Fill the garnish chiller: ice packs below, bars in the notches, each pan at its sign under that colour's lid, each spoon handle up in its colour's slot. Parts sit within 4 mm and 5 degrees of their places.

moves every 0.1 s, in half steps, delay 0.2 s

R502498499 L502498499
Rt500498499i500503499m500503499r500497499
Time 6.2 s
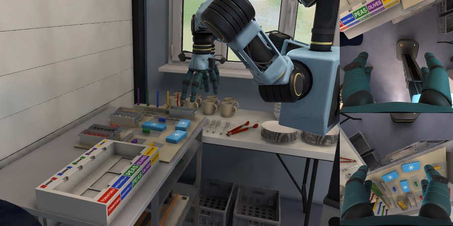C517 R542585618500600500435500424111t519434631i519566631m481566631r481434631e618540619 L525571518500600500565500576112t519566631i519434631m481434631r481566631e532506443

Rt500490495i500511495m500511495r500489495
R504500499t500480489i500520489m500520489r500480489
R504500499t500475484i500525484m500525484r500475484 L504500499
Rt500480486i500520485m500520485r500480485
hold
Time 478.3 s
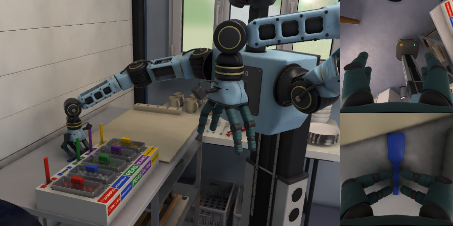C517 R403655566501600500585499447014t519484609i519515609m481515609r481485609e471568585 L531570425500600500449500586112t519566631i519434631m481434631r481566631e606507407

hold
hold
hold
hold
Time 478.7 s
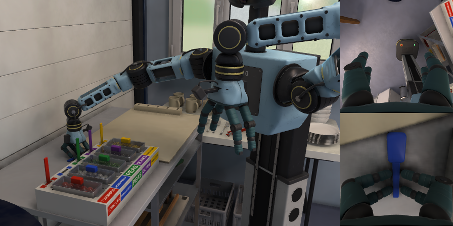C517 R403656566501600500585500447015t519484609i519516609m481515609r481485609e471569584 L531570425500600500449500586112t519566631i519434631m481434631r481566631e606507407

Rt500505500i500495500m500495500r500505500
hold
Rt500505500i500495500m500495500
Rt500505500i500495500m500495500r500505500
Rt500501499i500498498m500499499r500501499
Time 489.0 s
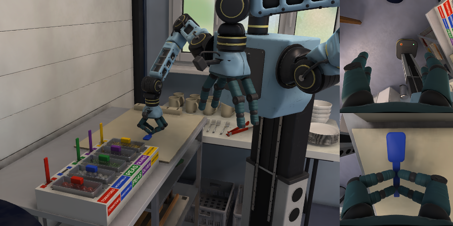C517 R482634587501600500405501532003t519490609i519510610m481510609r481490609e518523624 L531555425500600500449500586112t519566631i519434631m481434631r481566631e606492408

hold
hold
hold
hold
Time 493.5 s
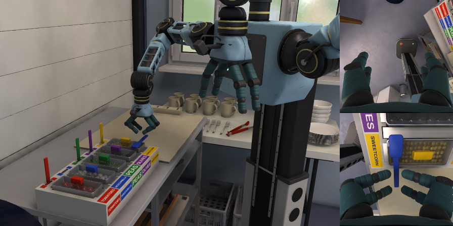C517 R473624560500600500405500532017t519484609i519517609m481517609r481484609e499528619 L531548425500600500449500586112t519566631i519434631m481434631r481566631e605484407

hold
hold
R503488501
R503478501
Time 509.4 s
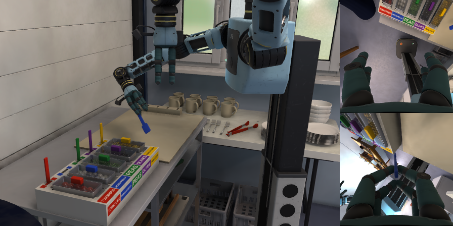C517 R470610592547556431541555573000t519492629i519507630m481505630r481496630e513547640 L497548485500600500499500600112t519566631i519434631m481434631r481566631e552484432

R503494498549514502500
R503496498547516503500
R505496497547518505500
R505496497545520507500
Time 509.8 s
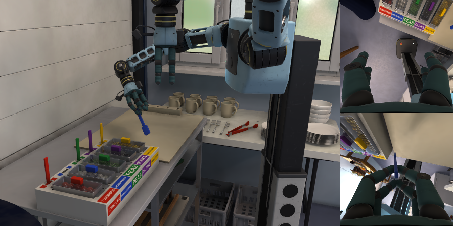C517 R470610593544572446546534582000t519492629i519507630m481505630r481496630e513540643 L497548485500600500499500600112t519566631i519434631m481434631r481566631e552484432

R505496497543522508500
R502496496543526510500e501458504
R502496496541526511500
R503496498539528513500
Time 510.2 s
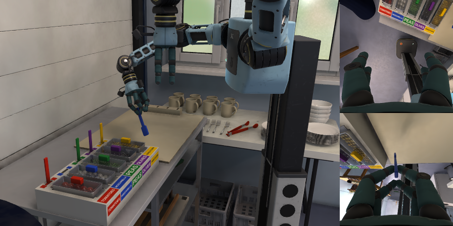C517 R470610592536585461554515583000t519492629i519507630m481505630r481496630e514534645 L497548485500600500499500600112t519566631i519434631m481434631r481566631e552484432

R505496497537530516500
R505496497535532518500
R505498497534532519500
R503498498532534520500
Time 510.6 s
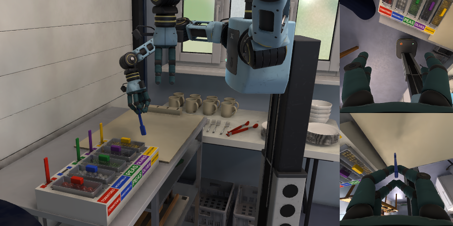C517 R470610592524594476566502575000t519492629i519507630m481505630r481496630e514528646 L497548485500600500499500600112t519566631i519434631m481434631r481566631e552484432

R503498498530534521500
R505498497526532521500
R506498498522528519500
R503498498517524515500e497494495
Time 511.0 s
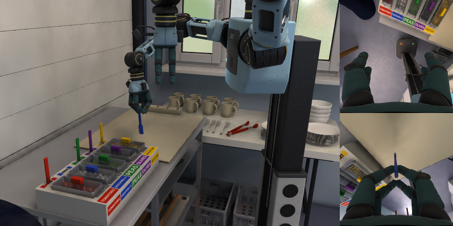C517 R470610592511599490579498562000t519492629i519507630m481505630r481496630e515523646 L497548485500600500499500600112t519566631i519434631m481434631r481566631e552484432

R504498499513518513500
hold
hold
R502500499501502502500
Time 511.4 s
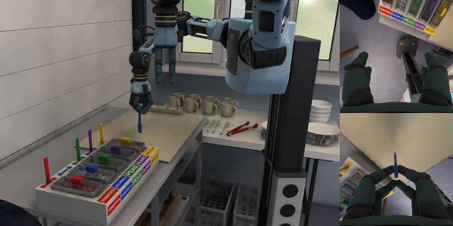C517 R470610592501600499586499551000t519492629i519507630m481505630r481496630e514521645 L497548485500600500499500600112t519566631i519434631m481434631r481566631e552484432

hold
hold
R503498501
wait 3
R503480501i500458461
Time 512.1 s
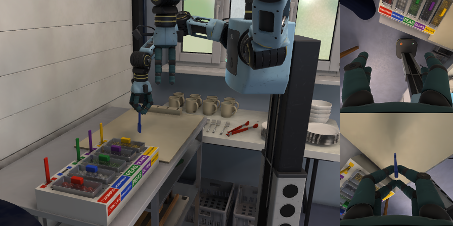C517 R470610592500600500587500550000t519492629i519507630m481505630r481496630e514521645 L497548485500600500499500600112t519566631i519434631m481434631r481566631e552484432

R503458501
R502436499
R503424501
R503428501
R503438501
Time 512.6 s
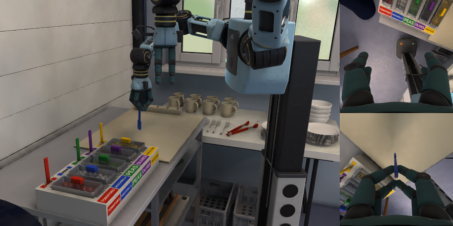C517 R470605592500600500587500550000t519492629i519507630m481505630r481496630e516519646 L497548485500600500499500600112t519566631i519434631m481434631r481566631e552484432

R503460501
hold
hold
hold
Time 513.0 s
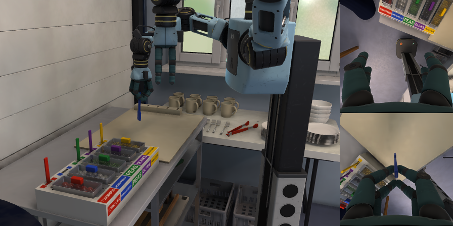C517 R470595592500600500587500550000t519492629i519507630m481505630r481496630e518516648 L497548485500600500499500600112t519566631i519434631m481434631r481566631e552484432

hold
B500501500
B502506503
B507517508
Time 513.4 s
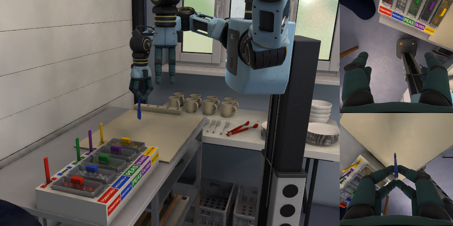C517 R470594592500600500587500550000t519492629i519507630m481505630r481496630e518516648 L497548485500600500499500600112t519566631i519434631m481434631r481566631e552484432

Rt500527483 B511529514
B515540518
B518549522
R501498490 B521555525
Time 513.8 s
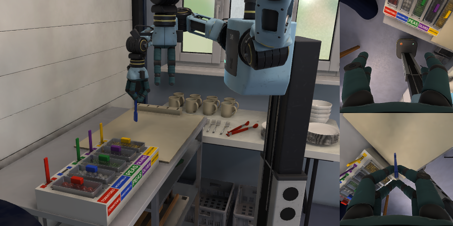C517 R466594582500600499585501552000t519492629i519507630m481505630r481496630e513516639 L496548476500600499496501600112t519566631i519434631m481434631r481566631e552484425

B522558527
B521559528
B520557527
B519552524
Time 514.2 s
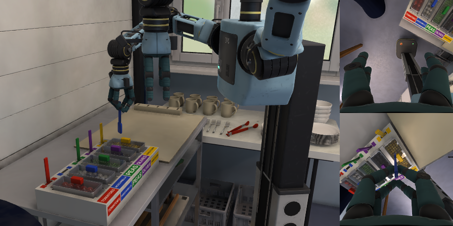C517 R454594546500600500581500559000t519492629i519507630m481505630r481496630e498516611 L492548442500600500489500599112t519566631i519434631m481434631r481566631e552484400

B517545521
B514536517
B510525512
B505513506
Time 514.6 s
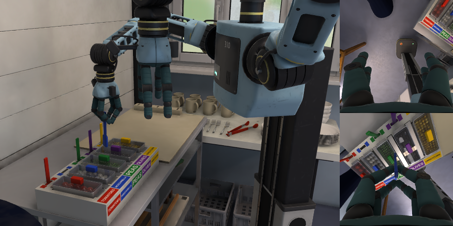C517 R447594515500600500577500564000t519492629i519507630m481505630r481496630e485516582 L492548414500600500482500598112t519566631i519434631m481434631r481566631e555484375

hold
hold
hold
hold
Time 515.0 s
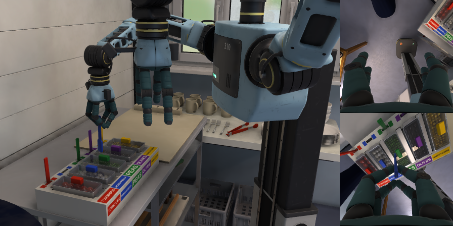C517 R445594509500600500576500565000t519492629i519507630m481505630r481496630e482516573 L492548408500600500480500598112t519566631i519434631m481434631r481566631e556484368

hold
hold
hold
hold
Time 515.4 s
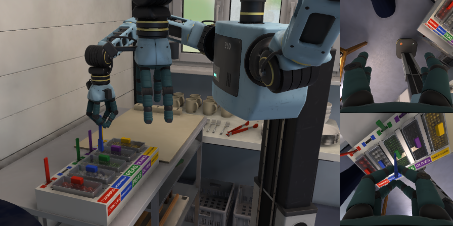C517 R445594509500600500576500565000t519492629i519507630m481505630r481496630e482516573 L492548409500600500480500598112t519566631i519434631m481434631r481566631e556484368

hold
hold
hold
hold
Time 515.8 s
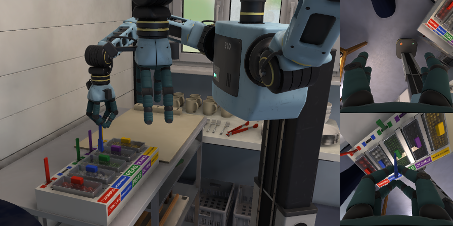C517 R445594509500600500576500565000t519492629i519507630m481505630r481496630e482516573 L492548409500600500480500598112t519566631i519434631m481434631r481566631e556484367

R493492497500508500500
R484486494500516500500
R469488489500530500500
R457496485500540500500
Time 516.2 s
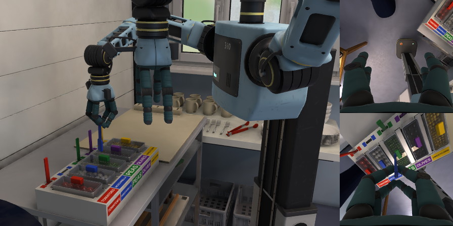C517 R445594509500600500577500564000t519492629i519507630m481505630r481496630e482516573 L492548409500600500480500598112t519566631i519434631m481434631r481566631e556484367

R447506482501546502500
R445510481501550502500i500458460
R442512481501552502500
R445514481500552500500
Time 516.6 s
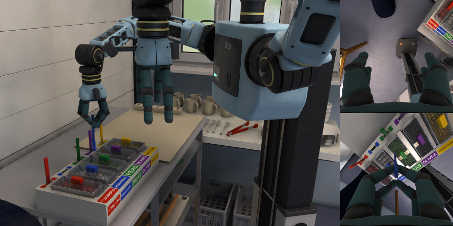C517 R437593507500600500588500547000t519492629i519507630m481505630r481496630e479516568 L492548409500600500480500598112t519566631i519434631m481434631r481566631e556484367

R443514482499552503500
R443516482499552503500
R443516482499552503500
R443516482500552500500
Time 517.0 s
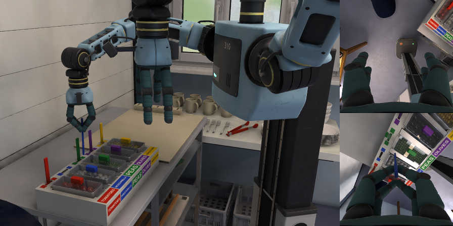C517 R428596504501600500598499520000t519492629i519507630m481505630r481496630e475517561 L492548409500600500480500598112t519566631i519434631m481434631r481566631e556484367

R445518481500550500500
R446522480501548502500
R450526482499544503500
R460530486499538503500
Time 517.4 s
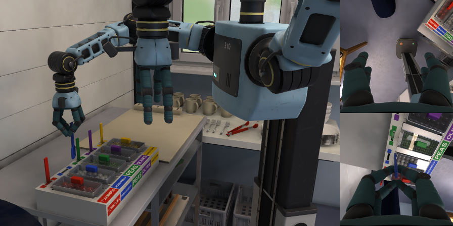C517 R419599501501600500600499491000t519492629i519507630m481505630r481496630e472521553 L492548409500600500480500598112t519566631i519434631m481434631r481566631e556484367

R470534491499530503500
R480534494499520503500
R489526498
R497516499500506500500
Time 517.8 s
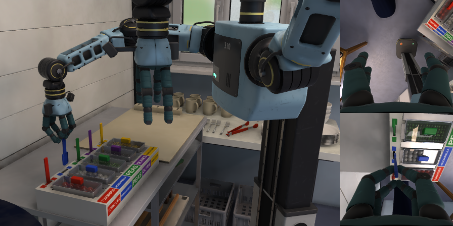C517 R412604498501600500596500471000t519492629i519507630m481505630r481496630e469525545 L492548409500600500480500598112t519566631i519434631m481434631r481566631e556484367

hold
R503500501
hold
hold
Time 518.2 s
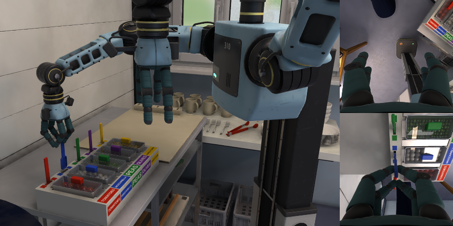C517 R411606498501600500595499468000t519492629i519507630m481505630r481496630e469528542 L492548409500600500480500598112t519566631i519434631m481434631r481566631e556484367

hold
hold
hold
R502498503
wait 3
R502500506
hold
R503502508
R502504506
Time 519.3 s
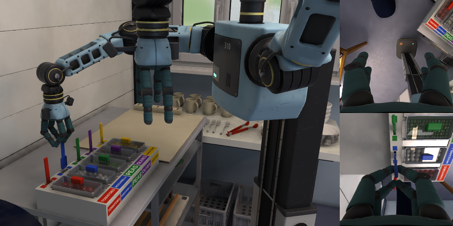C517 R410606498501600500595500468000t519492629i519507630m481505630r481496630e469528542 L492548409500600500480500598112t519566631i519434631m481434631r481566631e556484367

R502512503497500499500
R502520503
R502530503
R501538504496500498500
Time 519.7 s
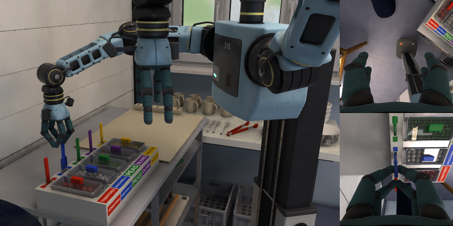C517 R410607499501600500595499468000t519492629i519507630m481505630r481496630e469528543 L492548409500600500480500598112t519566631i519434631m481434631r481566631e556484367

R501542504
R501544504
R501538502
R504532502t500527484i500458459
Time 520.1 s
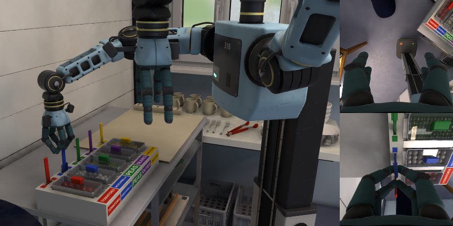C517 R410614499502600498595497468000t519492629i519507630m481505630r481496630e469532542 L492548409500600500480500598112t519566631i519434631m481434631r481566631e556484367

R503520501
R503512501
hold
hold
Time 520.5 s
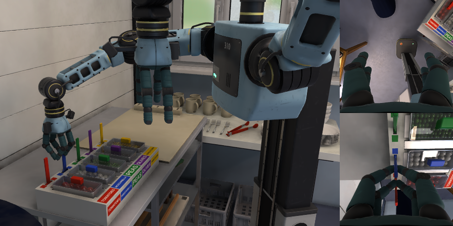C517 R410619499502600498595497468000t519491630i519506630m481505630r481496630e469535540 L492548409500600500480500598112t519566631i519434631m481434631r481566631e556484367

hold
Rt500521488i500465472m500468475r500532475
Rt500508497i500486493m500488494r500512494
Rt500499500i500501500m500501500r500499500
Rt500497500i500503500m500503500r500497500
Rt500496500i500504500m500504500r500496500
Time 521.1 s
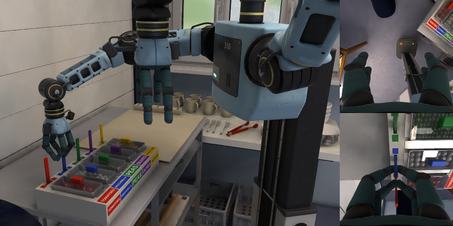C517 R410619499502600498595497468000t519491630i519507630m481505630r481495630e469536540 L492548409500600500480500598112t519566631i519434631m481434631r481566631e556484367

hold
hold
R504500502i500503500m500505500r500495500
Ri500503500
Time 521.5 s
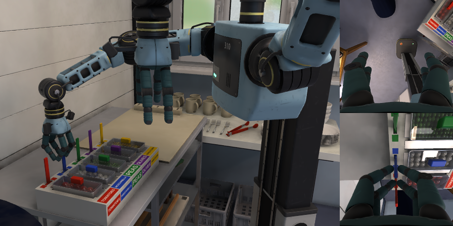C517 R410619499502600498595497468007t519487630i519511631m481509630r481491630e469536540 L492548409500600500480500598112t519566631i519434631m481434631r481566631e556484367

Rt500499501m500505501r500495501
R503494501
R503478501
R503454501i500501500m500501500
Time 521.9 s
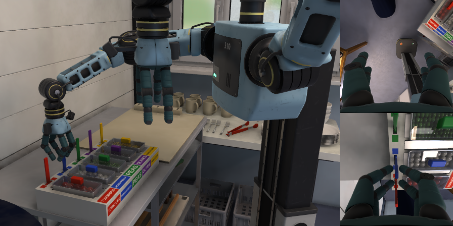C517 R410619499502600498595498468011t519486630i519514631m481513631r481487630e469536540 L492548409500600500480500598112t519566631i519434631m481434631r481566631e556484367

R506422501e499452513 Le496500501
R512398500
R527386494
R546388487
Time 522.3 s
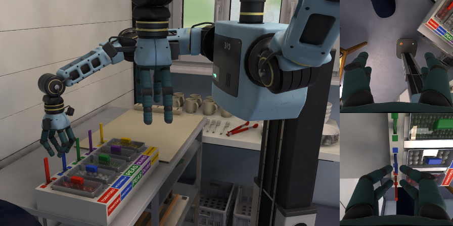C517 R410614499502600498595498468013t519485631i519515631m481515631r481486631e469532542 L492548409500600500480500598112t519566631i519434631m481434631r481566631e556484367

R563410483
R572436479
R574462478
R565478479
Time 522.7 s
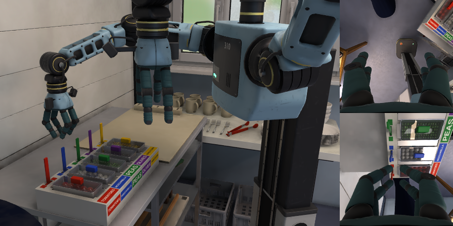C517 R415597498501600498595498468013t519485631i519515631m481515631r481486631e470521548 L492548409500600500480500598112t519566631i519434631m481434631r481566631e556484367

R546488487
hold
hold
hold
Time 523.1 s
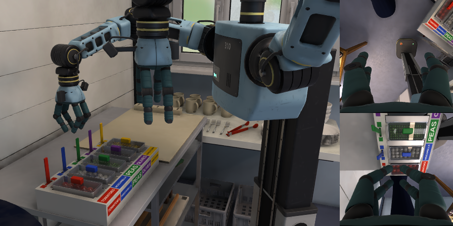C517 R425592494501600498595498468013t519485631i519515631m481515631r481486631e472516552 L492548409500600500480500598112t519566631i519434631m481434631r481566631e556484367

hold
hold
hold
hold
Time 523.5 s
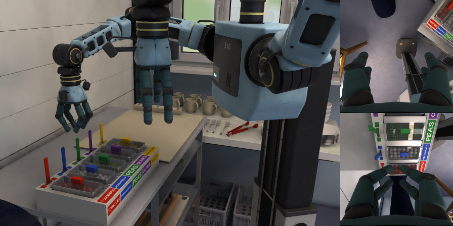C517 R427592494502600498595498468013t519485631i519515631m481515631r481486631e472516553 L492548409500600500480500598112t519566631i519434631m481434631r481566631e556484367

hold
hold
hold
hold
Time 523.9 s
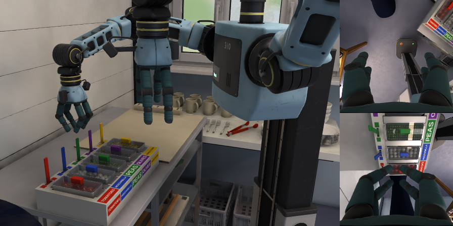C517 R427592494502600498595497468013t519485631i519515631m481515631r481486631e472516553 L492548409500600500480500598112t519566631i519434631m481434631r481566631e556484367

done
